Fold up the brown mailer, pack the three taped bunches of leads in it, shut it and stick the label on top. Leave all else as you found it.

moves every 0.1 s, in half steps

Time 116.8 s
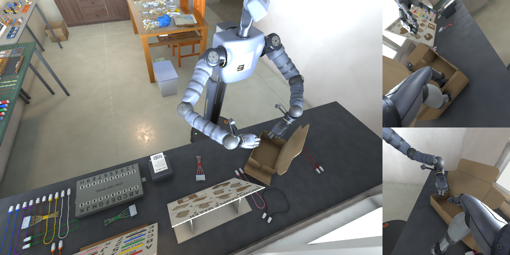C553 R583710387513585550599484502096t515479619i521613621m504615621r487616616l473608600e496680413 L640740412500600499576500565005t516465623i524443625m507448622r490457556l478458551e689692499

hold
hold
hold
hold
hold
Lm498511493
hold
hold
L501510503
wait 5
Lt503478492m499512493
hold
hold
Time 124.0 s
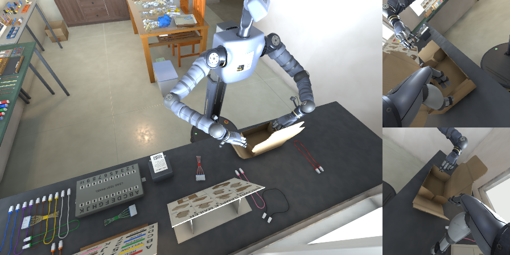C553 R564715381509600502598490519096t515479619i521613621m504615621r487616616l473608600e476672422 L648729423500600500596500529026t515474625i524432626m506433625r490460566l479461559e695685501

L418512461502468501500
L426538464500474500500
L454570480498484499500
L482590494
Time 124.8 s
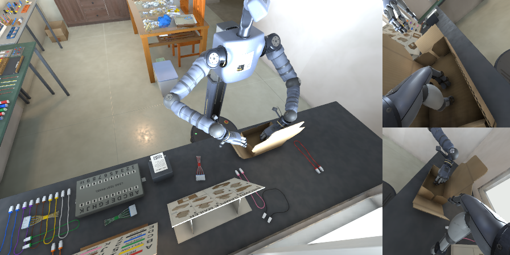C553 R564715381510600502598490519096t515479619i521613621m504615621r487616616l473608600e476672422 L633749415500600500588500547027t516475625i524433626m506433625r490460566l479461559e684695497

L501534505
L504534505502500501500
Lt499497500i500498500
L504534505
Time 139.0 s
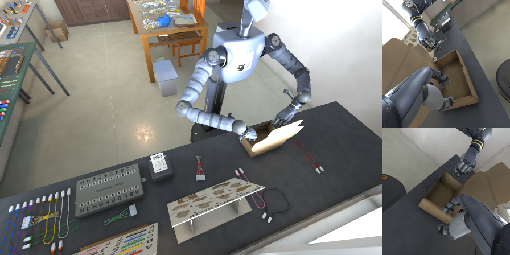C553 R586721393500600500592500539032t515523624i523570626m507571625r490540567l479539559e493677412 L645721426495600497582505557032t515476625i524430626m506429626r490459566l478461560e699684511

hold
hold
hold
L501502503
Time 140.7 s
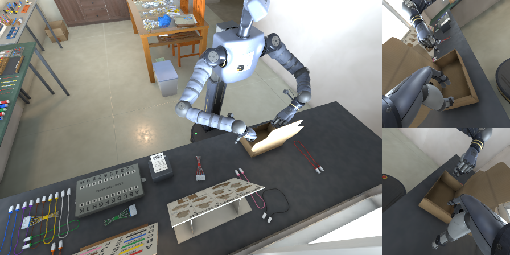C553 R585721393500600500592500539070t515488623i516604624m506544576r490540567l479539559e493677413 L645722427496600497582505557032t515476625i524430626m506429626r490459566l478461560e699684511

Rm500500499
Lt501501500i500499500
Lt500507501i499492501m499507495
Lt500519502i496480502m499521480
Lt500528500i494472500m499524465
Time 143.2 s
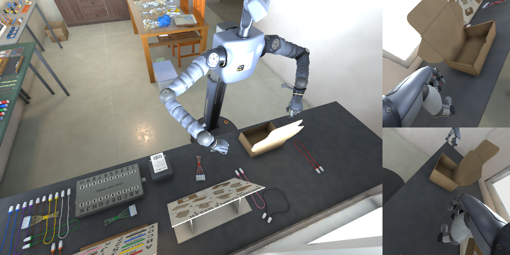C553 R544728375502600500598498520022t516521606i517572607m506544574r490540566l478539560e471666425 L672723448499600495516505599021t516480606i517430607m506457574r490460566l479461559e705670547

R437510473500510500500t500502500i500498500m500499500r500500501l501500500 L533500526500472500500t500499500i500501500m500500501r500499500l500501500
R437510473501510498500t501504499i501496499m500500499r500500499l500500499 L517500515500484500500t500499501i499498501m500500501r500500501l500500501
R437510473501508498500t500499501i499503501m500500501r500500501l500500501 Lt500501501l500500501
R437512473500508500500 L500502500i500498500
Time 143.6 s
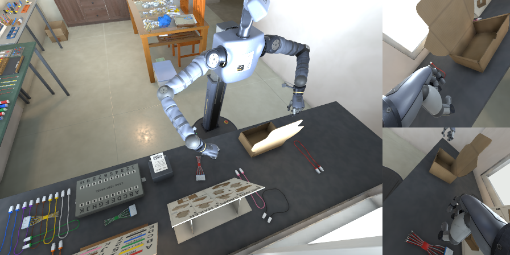C553 R531730369503600501599497513016t517524606i517569607m506543573r490540565l479539559e468664427 L675723450500600495506505600019t517477607i517430608m506457574r490460566l479461560e705665552

R437510473500510500500t500498501m500500501
R439510474500510500500
R448508479500508500500e497492501
R470504487
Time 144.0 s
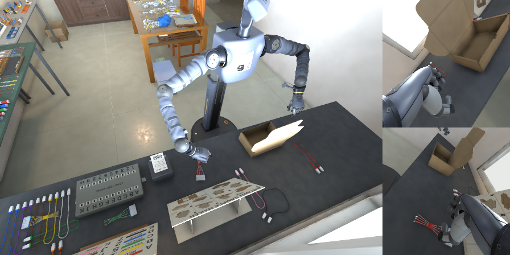C553 R519732364504600501600496507019t517523607i517570607m506543574r490540566l479539560e466663428 L675723450500600495506505600019t517477607i517429607m506457574r490460566l479461559e705666552

hold
hold
hold
hold
hold
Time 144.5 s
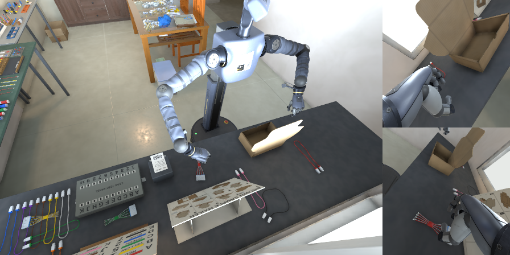C553 R519732364504600500600496507019t517523607i517570607m506543574r490540566l479539560e466663428 L675724450500600495506505600019t517477607i517429607m506457574r490460566l479461559e705665551

hold
hold
L500498500
R498498499
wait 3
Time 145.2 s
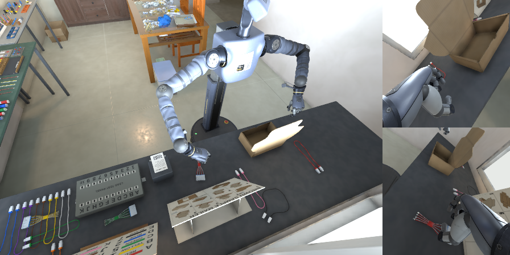C553 R519732364504600500600496507019t517523607i517570607m506543574r490540566l479539560e466663428 L675723450500600495506505600019t517477607i517429607m506457574r490460566l479461559e705665551

R500538500
R497572501
R495582501 L499500497
R496570500
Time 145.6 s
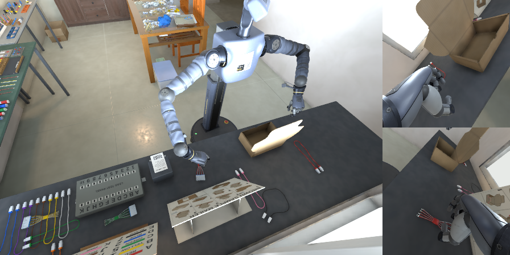C553 R518743364504600501600496507019t517523607i517570607m506543574r490540566l479539560e469669428 L675723450500600495506505600019t517477607i517429607m506457574r490460566l479461559e705666551

R499558502
R500544500
R500532500
R500524500
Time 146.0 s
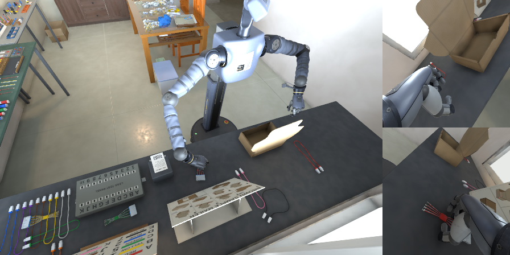C553 R518753364504600501600496507019t517523607i517570607m506543574r490540566l479539560e473675427 L675723450500600495506505600019t517477607i517429607m506457574r490460566l479461559e705666551

hold
hold
Rt500505500i500495500
R500502500
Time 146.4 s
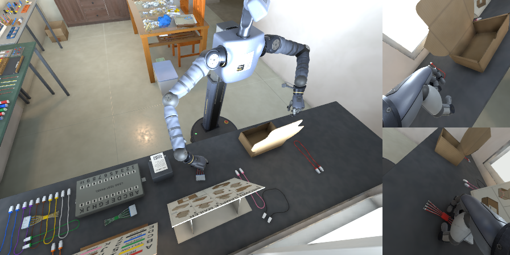C553 R518755364503600500600497507015t517525606i517568608m506543574r490540566l479539560e474675427 L675723450500600495506505600019t517477607i517429607m506457574r490460566l479461559e705666551

Ri501495500
Ri501495500
Ri501495500
Rt500502500i500495500
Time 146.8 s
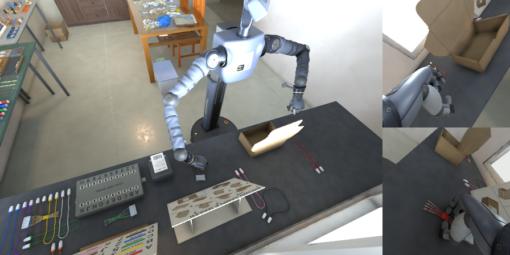C553 R518755364503600500600497507009t517528606i518562608m506543574r490540566l479539560e474675427 L675723450500600495506505600019t517477607i517429607m506457574r490460566l479461559e705666551

Rt500503500i500495500
Rt500504500i500495500
Rt501504500i501495500
Rt501500500i500499500
Rt501502499i501498498m500500499r500500499l500500499
Rt501504498i501496497m500500497r500500497l501500497
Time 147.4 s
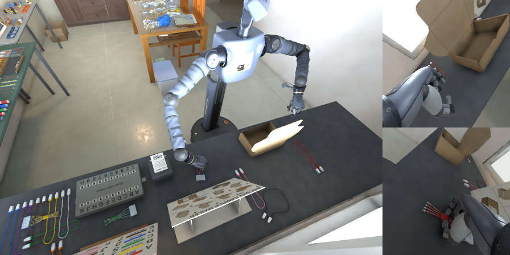C553 R518755364503600500600496507005t517531606i519558608m506543574r490540566l479539559e474675427 L675723450500600495506505600019t517477607i517429607m506457574r490460566l479461559e705666551

hold
Ri500494498m500500497r500500497l501501497
Rm500500497r500500497l501500498
Rm500500497l500500498
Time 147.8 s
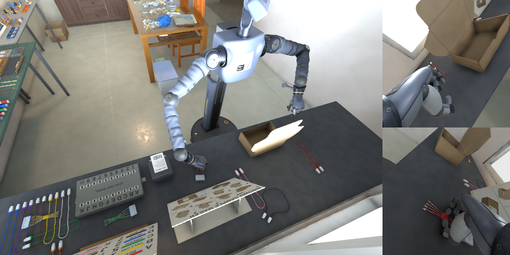C553 R518755364503600500600497507004t518532606i518559608m506543570r490540562l479540556e474675427 L675723450500600495506505600019t517477607i517429607m506457574r490460566l479461559e705666551

Rt500503498m500500497r500500497l500500498
hold
Ri501494497m500500497r500501497l500501498
R500498500
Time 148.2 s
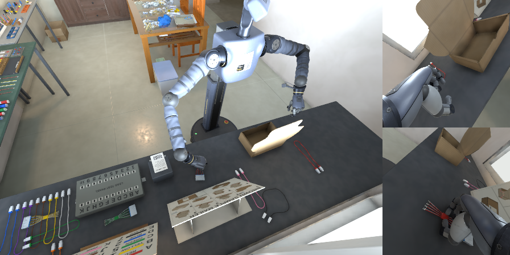C553 R518755364503600501600496507004t518532606i518559608m506543566r490540558l478540553e474675427 L675723450500600495506505600019t517477607i517429607m506457574r490460566l479461559e705666551

R500488500m500500497r500501498l500501498
R498476499
R498466499
R500452500t499503498m500501499r500501499l500501499
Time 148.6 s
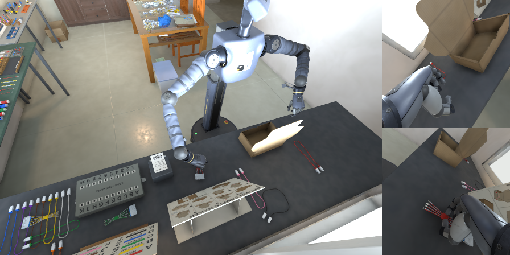C553 R518749364503600500600497507004t518532607i518559608m506543564r490541557l478541552e472673427 L675723450500600495506505600019t517477607i517429607m506457574r490460566l479461559e705666551

R502436501e476460505
R500428500e476456505
R500424500r499502499e478458506
R502418501e480458507
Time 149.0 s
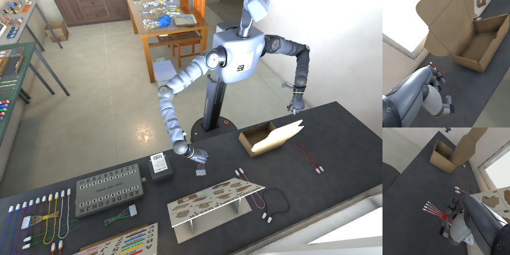C553 R518734364503600500600497507004t517532607i518559608m506544563r490543556l478542551e467664428 L675723450500600495506505600019t517477607i517429607m506457574r490460566l479461559e705666551

R502406501
R513402510498506499500
R533408522499516497500
R555432537501526498500
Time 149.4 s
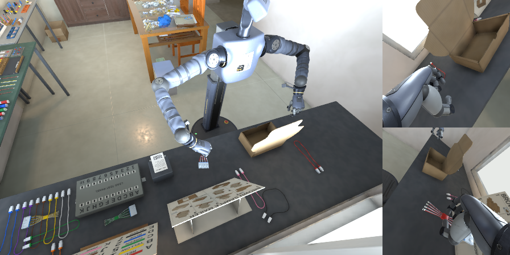C553 R523714367504600499600496499004t517532607i518559608m506544563r490543555l478542551e462654431 L675723450500600495506505600019t517477607i517429607m506457574r490460566l479461559e705666551

R570460546499534497500
R577484550499538497500
R579494551499540497500
R581498552499540497500
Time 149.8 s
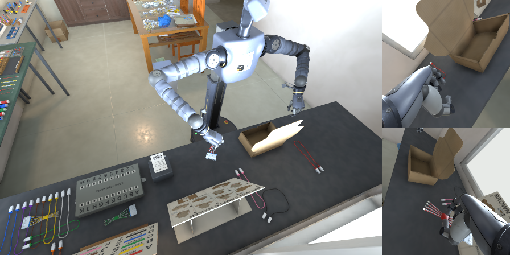C553 R539711377504600497596495472004t517532607i518559608m506544563r490543556l478542551e458645436 L675723450500600495506505600019t517477607i517429607m506457574r490460566l479461559e705666551

R579500551499538497500
R579500551499538497500
R579500551499538497500
R578500548498538496500
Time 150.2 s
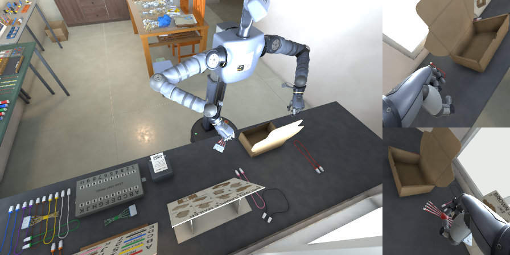C553 R556711388505600496585494447004t517532607i518559608m506544563r490543556l478542551e460650434 L675723450500600495506505600019t517477607i517429607m506457574r490460566l479461559e705666551

R580500542498540496500
R584500535498540496500
R590498520498540496500e590614449
R595500516498538499500e613614446
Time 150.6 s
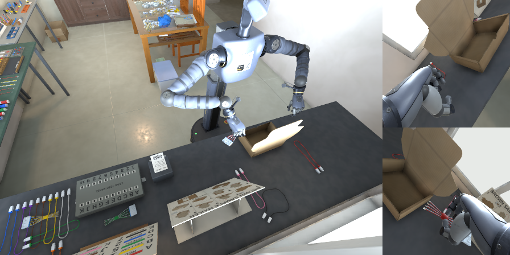C553 R574711395506600493566491425004t517532607i518559608m506544563r490543556l478542551e472670426 L675723450500600495506505600019t517477607i517429607m506457574r490460566l479461559e705666551

R598502527498536499500
R594506546498534499500
R584512566498532499500
R582520569500526500500
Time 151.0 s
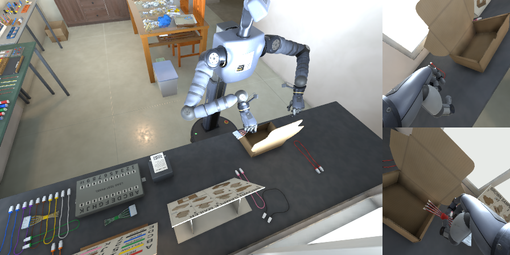C553 R593713405505599491546489412004t517532607i518559608m506544563r490543556l478542551e500692419 L675723450500600495506505600019t517477607i517429607m506457574r490460566l479461559e705666551

R590530548500520500500e630556504
R601538522499512502500e618536504
R606542504e604522508
R605544499e593516511
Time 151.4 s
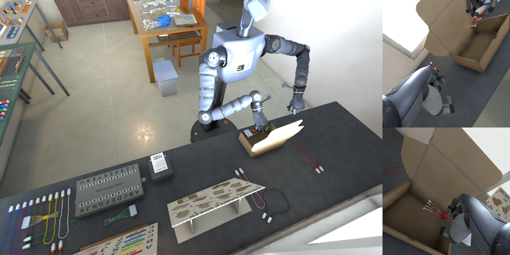C553 R615721410504599490539490408004t517532607i518559608m506544563r490543556l478542551e526701420 L675723450500600495506505600019t517477607i517429607m506457574r490460566l479461559e705666551

R603544498e588510512 L499500502
R587536498
R548520498
hold
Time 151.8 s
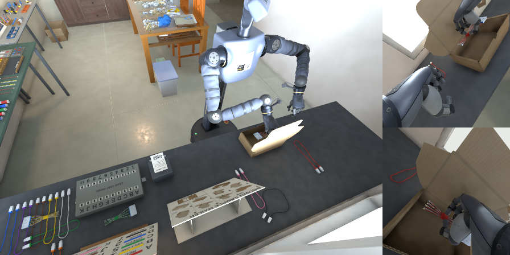C553 R630727410503599490539490409004t517532607i518559608m506544563r490543556l478542551e541702423 L676723450500600495506505600019t517477607i517429607m506457574r490460566l479461559e705666551

hold
R497500498
R500514496
R505548491
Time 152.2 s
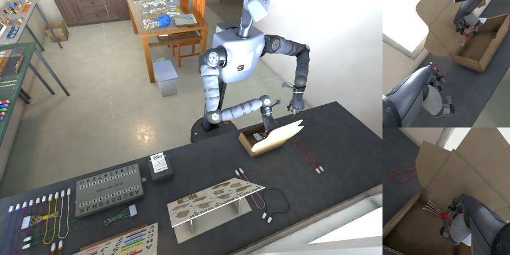C553 R630729409504599490539489409004t517532607i518559608m506544563r490543556l478542551e540702423 L675723450500600495506505600019t517477607i517429607m506457574r490460566l479461559e705666551

R506576490
R504582493e488516516
R502574497e489512515
R498564499e492512514
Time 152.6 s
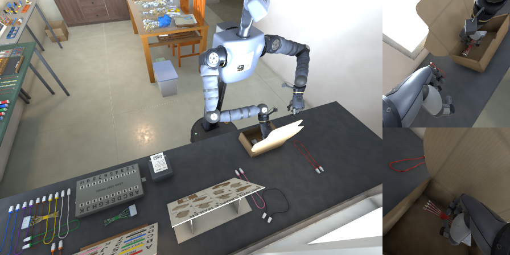C553 R630745407504599490539490409004t517532607i518559608m506544563r490543556l478542551e538705426 L675723450500600495506505600019t517477607i517429607m506457574r490460566l479461559e705666551

R499554502
R499542502
R500528500
hold
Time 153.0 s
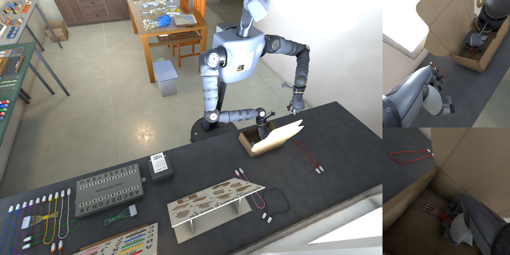C553 R630753408504599490539490409004t517533606i518559609m506544563r490543556l478542551e537708429 L675723450500600495506505600019t517477607i517429607m506457574r490460566l479461559e705666551

hold
hold
Rt499502499i501495497m500501500
Rt499501499i500498499
Rt500499500i500501500m500499500
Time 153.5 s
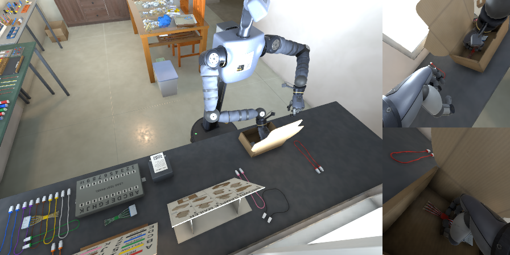C553 R630753408504599490539490409005t517533606i518559609m506545563r490543556l478542551e537708429 L675723450500600495506505600019t517477607i517429607m506457574r490460566l479461559e705666551

Rt500498500i500502500m500499500
Rt500496501i499503500
Rt500495501i499507500m500500504r500499502l500499501
Rt500497500m500500506r500498506l501498505
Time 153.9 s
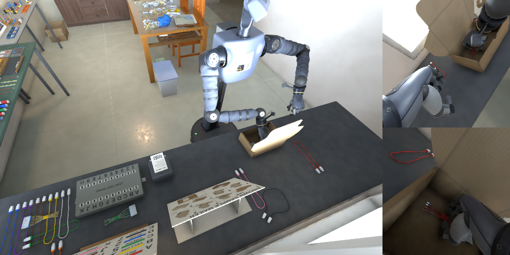C553 R630753408504599490539490409011t517528607i517565609m506544565r490543557l478542551e537708429 L675723450500600495506505600019t517477607i517429607m506457574r490460566l479461559e705666551

Rm500499508r500498504l500499503
R500498500i500501499m500500506r501497504l501498505
R499464502m500500505r501498504l501499504
R497420505
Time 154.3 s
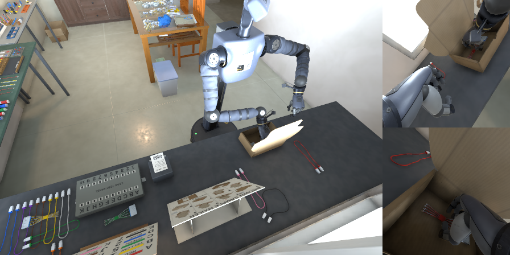C553 R630748408504599490539489409013t517527607i517567608m506544573r491539563l479539557e537707428 L675723450500600495506505600019t517477607i517429607m506457574r490460566l479461559e705666551

R494396506r500500502e505478473
R490396506500498500500t500497500i500502500r499500502l500500502e507474469 L500498500
R464416498502492501500t500495500i500504500e473476468 L500488500
R430440489502484501500t500496500r500501501e428476469 L500474500
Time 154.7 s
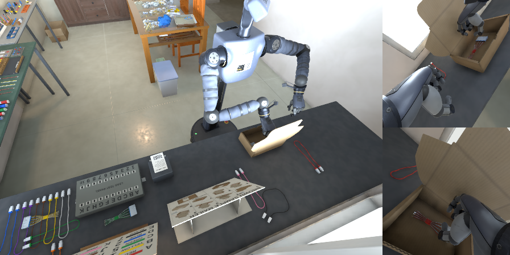C553 R625728408505599491543490410017t517524607i517570608m506544574r490539565l479539560e536703423 L676722450500600495506505600019t517477607i517429607m506457574r490460566l479461559e706665551

R405464479501476503500r500501501e391472473 L498476499
R395480478503474502500e375466480
R394488475503474502500e365458488
R396488476502474501500e365446497
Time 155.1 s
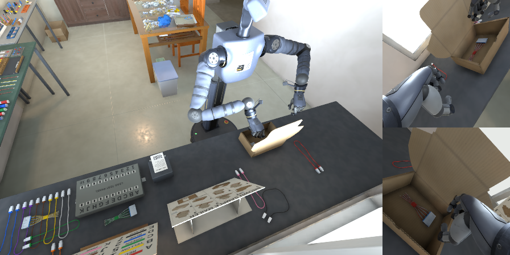C553 R603724403505600493559491420019t517523607i517571608m506544574r490540566l479539560e510696418 L675719450500600495506505600019t517477607i517429607m506457574r490460566l479461559e706664551

R398488477502474501500e364432506
R395490478503474502500
R394488475503474502500
R396488476503474502500
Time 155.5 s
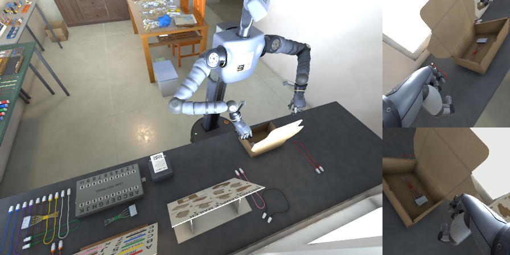C553 R581721398505600495574493433019t517523607i517571608m506544574r490540566l479539560e482679421 L675719450500600495506505600019t517477607i517429607m506457574r490460566l479461559e706664551

R396488476503472502500
R398490477502474501500
R429492482502484501500
R472496493
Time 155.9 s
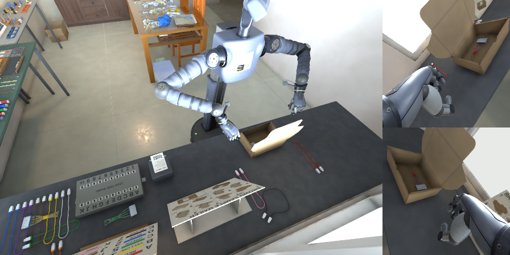C553 R563719395505600497583494445019t517523607i517571608m506544574r490540566l479539560e465659429 L675719450500600495506505600019t517477607i517429607m506457574r490460566l479461559e706664551

R498500499500498500500 L500500500
hold
R500500500
hold
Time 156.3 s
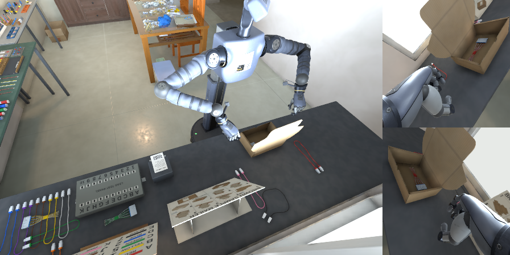C553 R563719395505600497583494445019t517523607i517571608m506544574r490540566l479539560e464658429 L675719450500600495506505600019t517477607i517429607m506457574r490460566l479461559e706664551

B500500498
B499500492
B498500485
R500500500 B498500478
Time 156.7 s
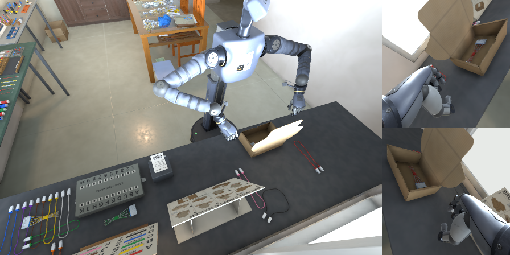C553 R560719395504600497582495442019t517523607i517571608m506544574r490540566l479539560e462658432 L673720448500600495509505599019t517477607i517429607m506457574r490460566l479461559e706664549

R497500501 B497500472
L498500499 B497500466
B496500460
B495500454
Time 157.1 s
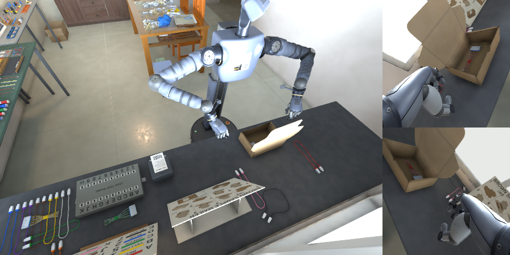C553 R546720399504600496575495434019t517523607i517571608m506544574r490540566l479539560e454658444 L664720438499600495520505598019t517477607i517429607m506457574r490460566l479461559e708664537

B494500449
L498498499 B494500443
B494500438
R497500501 B493500434
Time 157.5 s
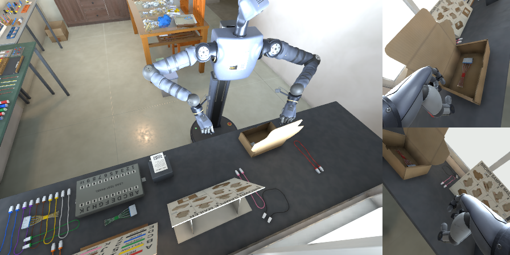C553 R525720407503600496563494422019t517523607i517571608m506544574r490540566l479539560e442658467 L648719426498600495536505593019t517477607i517429607m506457574r490460566l479461559e708664516

B493501430
B493501426
B492501423
B491501420
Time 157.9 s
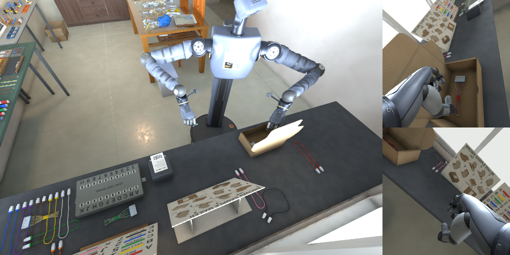C553 R500720423502600495544495410019t517523607i517571608m506544574r490540566l479539560e433658499 L625720414497600496556505583019t517477607i517429607m506457574r490460566l479461559e703664490

B491501417
L499500502 B491501416
B491501415
R500500500500502500500 B491501414
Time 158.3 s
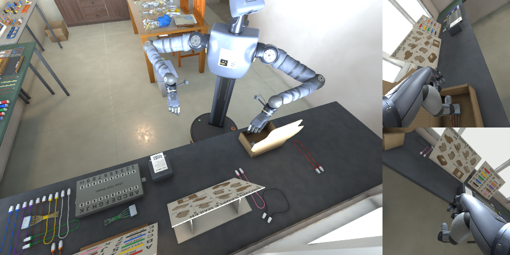C553 R477720448501600495520494402019t517523607i517571608m506544574r490540566l479539560e431658538 L596720408496600496575505566019t517477607i517429607m506457574r490460566l479461559e691665462

B491501413
B491501413
B491501414
B492501415
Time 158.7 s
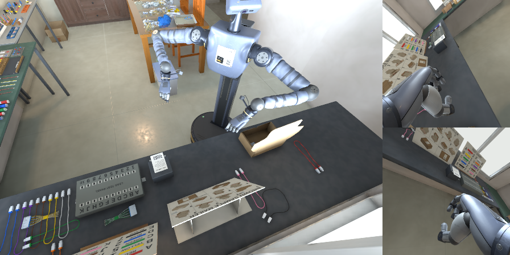C553 R461720478500600494494494400019t517523607i517571608m506544574r490540566l479539560e440658577 L565720410496600498589505545019t517477607i517429607m506457574r490460566l479461559e671665437

B492501417
B492501419
B492501422
B492501425
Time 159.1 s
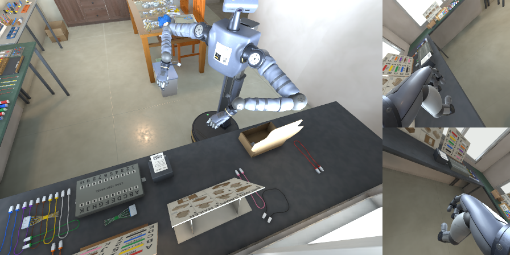C553 R453720509498600495470494405019t517523607i517571608m506544574r490540566l479539560e456658610 L538720417495600499597505523019t517477607i517429607m506457574r490460566l479461559e647665419

B492501429
B493501433
B494501438
L501500498 B494501442
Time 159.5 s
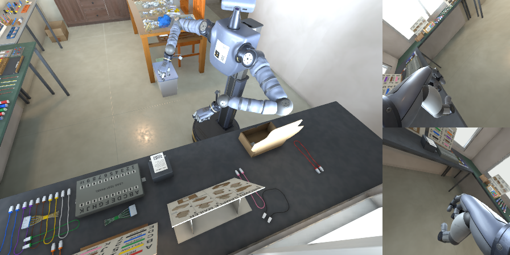C553 R453720535497600495452494412019t517523607i517571608m506544574r490540566l479539560e476658634 L518720429495600500600505503019t517477607i517429607m506457574r490460566l479461559e625665408

R501500498 B495501447
B495501452
B496501458
R499500497 B497501464
